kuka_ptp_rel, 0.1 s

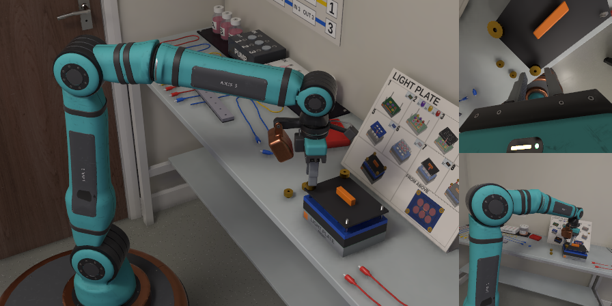R joints 34 -1 98 0 83 168, 548 -324 136, -1 0 -100, -37 -93 0, 36. Base. Camera -118 -1504 1110, 30 77 -56, 93 -37 -2

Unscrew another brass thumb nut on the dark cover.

PTP_REL {A1 0.00, A2 0.04, A3 0.61, A4 0.00, A5 -0.65, A6 0.00}
